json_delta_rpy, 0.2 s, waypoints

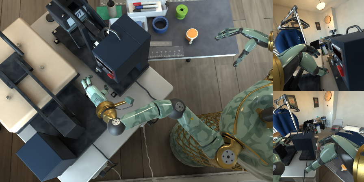R 293 -37 1349, 27 72 -64, 94 -35 0, 81, tips 13 -10 103, 18 89 104, 3 90 105. L 568 281 1201, 46 -50 -74, -89 -24 -39, 51, tips 13 -8 105, 18 -71 105, 3 -71 105. Camera 308 369 2015, 16 -19 -97, -75 -66 0

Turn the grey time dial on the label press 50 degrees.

{"right": {"position": {"x": 0.0, "y": 0.1, "z": 0.0}}, "left": {"position": {"x": 21.4, "y": -4.8, "z": -11.5}, "rotation": {"roll": 2.8, "pitch": -1.4, "yaw": -5.5}, "thumb": {"thumb_x": 0.1, "thumb_y": -0.4, "thumb_z": -0.1}, "index": {"index_x": 0.0, "index_y": -0.6, "index_z": -0.1}, "middle": {"middle_x": 0.0, "middle_y": -0.2, "middle_z": 0.0}}}
